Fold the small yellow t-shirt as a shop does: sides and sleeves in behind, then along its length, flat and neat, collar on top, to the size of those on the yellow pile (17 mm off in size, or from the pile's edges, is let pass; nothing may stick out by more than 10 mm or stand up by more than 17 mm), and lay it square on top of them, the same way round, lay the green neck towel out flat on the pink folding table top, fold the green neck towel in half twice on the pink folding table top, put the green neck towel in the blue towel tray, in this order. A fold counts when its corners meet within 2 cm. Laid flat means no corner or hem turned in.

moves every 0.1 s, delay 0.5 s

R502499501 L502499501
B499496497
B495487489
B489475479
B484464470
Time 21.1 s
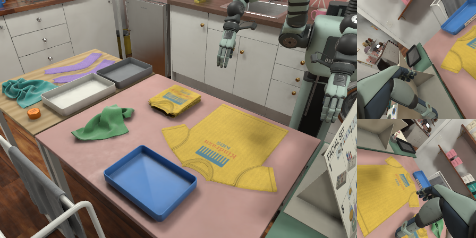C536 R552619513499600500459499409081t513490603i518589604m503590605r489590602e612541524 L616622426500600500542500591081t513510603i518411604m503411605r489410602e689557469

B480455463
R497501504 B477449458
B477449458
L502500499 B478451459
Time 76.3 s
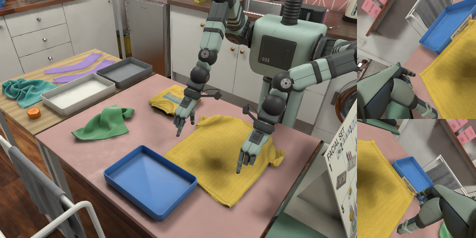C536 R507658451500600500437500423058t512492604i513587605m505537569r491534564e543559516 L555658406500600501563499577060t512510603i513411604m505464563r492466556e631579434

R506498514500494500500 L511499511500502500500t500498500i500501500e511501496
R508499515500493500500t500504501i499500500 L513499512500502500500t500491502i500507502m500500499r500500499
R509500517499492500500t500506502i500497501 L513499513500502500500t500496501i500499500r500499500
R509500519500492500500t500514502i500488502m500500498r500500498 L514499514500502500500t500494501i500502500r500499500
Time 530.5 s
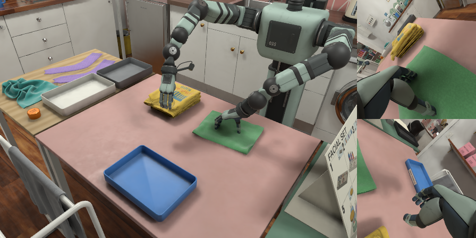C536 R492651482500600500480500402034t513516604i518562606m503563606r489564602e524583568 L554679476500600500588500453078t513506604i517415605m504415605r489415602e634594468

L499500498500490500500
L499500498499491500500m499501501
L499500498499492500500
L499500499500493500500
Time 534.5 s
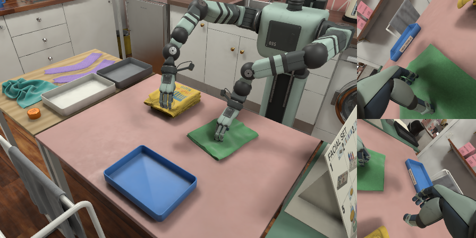C536 R492651482500600500480500402034t513516604i518562606m503563606r489564602e524583568 L546679468500600500563500578070t512502605i518421607m504419605r489423602e620599479

hold
Lt501500500i500496498
Lt501501500m500499500r500498500
Lt501503500i500494498m500497500r500494500
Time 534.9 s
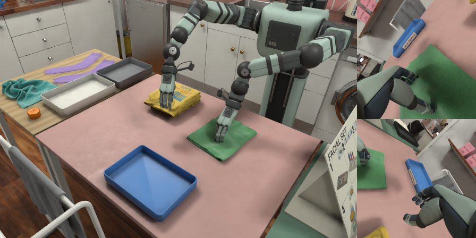C536 R492651482500600500480500402034t513516604i518562606m503563606r489564602e524583568 L545680467500600500557500582070t512502605i518421607m504419605r489423602e618599480

Lt501504499m500495500r500492500
Lt501504499i500494498r500493500
Lt501505499i500492498m500495500r500495500
Li500492497m500496500
Lt501503499i500492497m500496500
Lt500502500i500494498m500497500r500499500
Lt500502499i500493497m500497499r500499500
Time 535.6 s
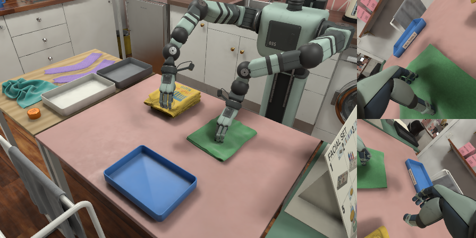C536 R492651482500600500480500402034t513516604i518562606m503563606r489564602e524583568 L545680467500600500557500582074t512505605i518419607m504417605r489418602e618599480

hold
Li500497499m499497500r500499500
L501499500i500501500
L501498500t500499500
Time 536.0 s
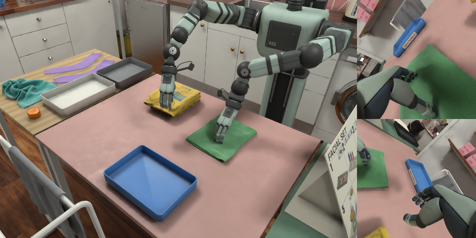C536 R492651482500600500480500402034t513516604i518562606m503563606r489564602e524583568 L545680467500600500557500582081t513509604i517414605m504412605r489413603e618599480

L501497500t500498501i500502501m500501500r500501500
L501494499500501500500i500501501m500502500
R502500500 L501491498t500497501i500502501
R503500500 L502488498500502500500t500497501i500505501r500503500
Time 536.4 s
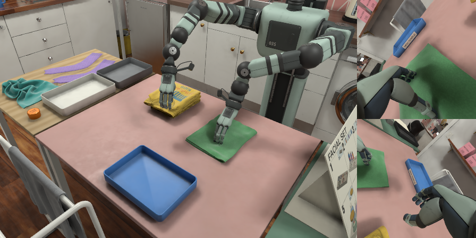C536 R492651482500600500480500402034t513516604i518562606m503563606r489564602e524583568 L545680467500600500557500582081t513511603i517410604m504411605r489412602e618599480

R503500500 L502487497500502500500t500491502i500507502m500503500r500506500
R504500499 L501487495500502500500t500499500i500502500r500502500
R506502497500501500500i500501500 L501488494500503500500t500497500m500501500r500502500
R511505494500504500500 L501487490500506501500t500494501i500502500m500501500r500502500
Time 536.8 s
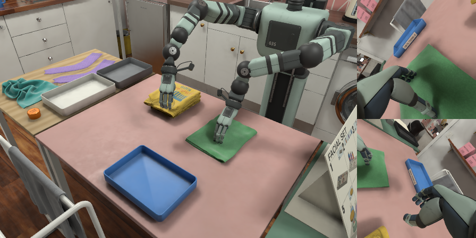C536 R492651482500600500480500402034t513516604i518562606m503563606r489564602e524583568 L545678467500600500557500582081t513509604i517411604m503410605r489412603e618598480

R516507491500506500500m500501500 L502486485500508500500t500499500i500501500m500503500
R520509487500508501500 L502486480500509500500t500497500i500504500m500507500r500504500
R523510486500510501500t500499500 L501486478500510500500t500498499i500505500m500509500r500505500
R523511486500510500500e508509483 L501488478500510500500t500494499i500508499m500511500
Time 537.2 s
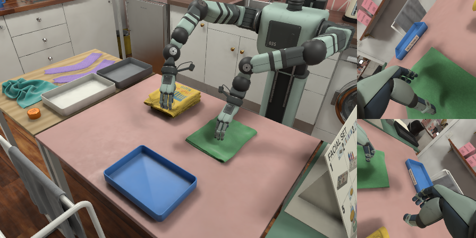C536 R493651481500600500479500402034t513516604i518562606m503563606r489564602e524584568 L545673465501600500560500580075t513504605i517417606m503413605r489416603e620594479

R521510487500509500500e509509482 L501489479500509501500t499500500i500499500m500501500r500504500
R519509489500508500500e509508483 L501494482500508501500t500493500i500503500m500502500r500506500
R517506491500507500500e509506484 L500497485500506500500t500499500m500502500r500502500
R514505493500505500500e508506487 L500499488500505500500t500495500i500507500m500505500r500504500
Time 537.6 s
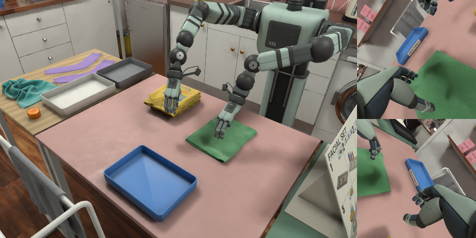C536 R500655476500600500469500405035t513516604i518563606m503563606r489564602e526584564 L545667458500600500569500572069t513500605i517420606m503418605r489419602e625591475

R512505494500504500500e508505488 L499499490500505500500i500508500m500505500r500504500
R511504495500504501500e507506489 L500500490500504500500t500497500i500503500m500505500
R510504495500504501500 L500500491500503500500i500503500m500505500r500505500
R510504496500503500500 L500500492500503500500t500498500i500504500m500505500r500505500
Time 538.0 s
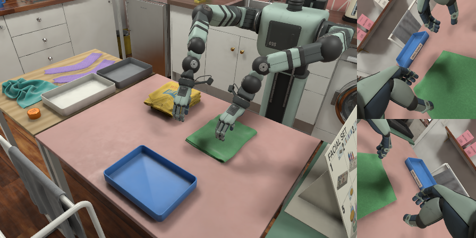C536 R507659471500600500458500409036t513515604i518563606m503563606r489564602e529587559 L545664450500600500578500563062t512497605i517423606m503423605r489424602e629590473

R509503497500503500500 L499499494500503500500t500497500m500505500r500505500
R507502498 L499499494500502500500i501504500m500504500
R507501498500502500500 L500500495500502501500t500496500m500503500r500502500
R506501498 L500501496i500502500
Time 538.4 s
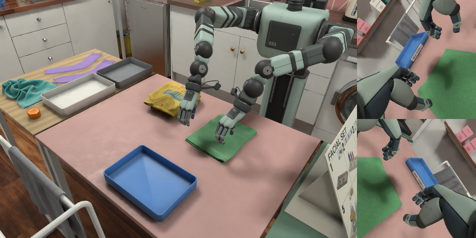C536 R513662468500600500451500413036t513515604i518563606m503563606r489564602e532589554 L544664444500600500583500556050t513492605i517431606m503429605r489430602e628591473

R505501498500501500500 L500500496500501500500t500496500
Lt500496499i500504499m500502499
Lt500499500i500500499m500501500
Lt500499500i500499500
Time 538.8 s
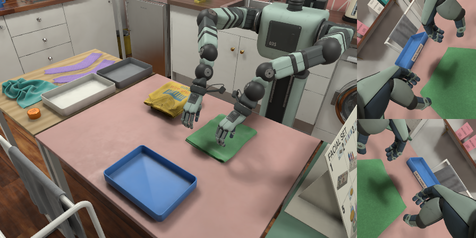C536 R516664466500600500448500415036t513515604i518563606m503563606r489564602e534589552 L544664441500600500585500553043t513490605i517435606m503434605r489435602e628592473

Lm500499500
hold
hold
B503500500
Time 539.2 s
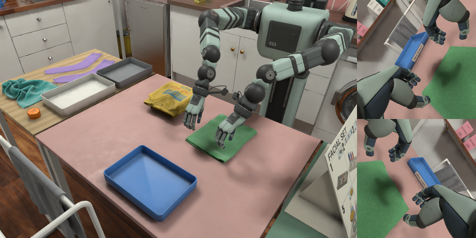C536 R518664465500600500446500416036t513515604i518563606m503563606r489564602e535590551 L543664439500600500586500552037t513486605i517437606m503436605r489435603e627593473

B511500500
B518500500
B518500500
L500502499
hold
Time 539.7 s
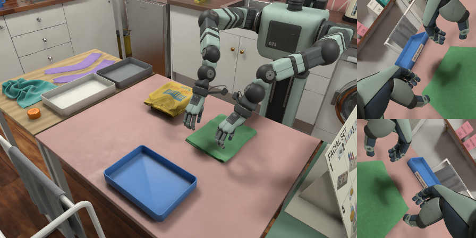C536 R518664465500600500446500416036t513515604i518563606m503563606r489564602e534590550 L543664439500600500586500552036t513485605i518436606m503436605r489435603e627593473

hold
hold
hold
hold
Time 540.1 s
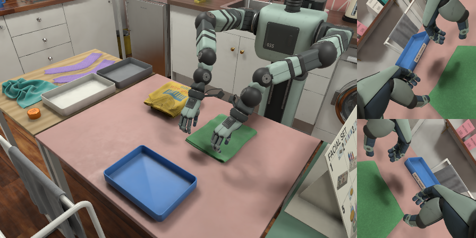C536 R512666458501600501446501416036t513515604i518563606m503563606r489564602e531590545 L538666433501600500586499552036t513485605i518436606m503436605r489435603e623593468

hold
hold
hold
R502498502
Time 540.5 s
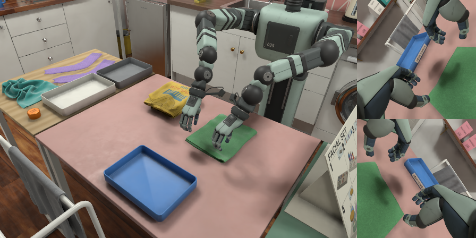C536 R514664460500600500446500416036t513515604i518563606m503563606r489564602e531590546 L540664435500600500586500552036t513485605i518436606m503436605r489435603e623593468

R501500501t500501500 Lt500499500i500501500m500501501r500501500
R500504500502500499500 L501504500501500498500
R500507499504499497500i500499500m500499500r500499500 L501508500503499496500i500502500m500501500r500502500
R500510499506499497500t500501500 L501511500504498494500t500499500m500501500
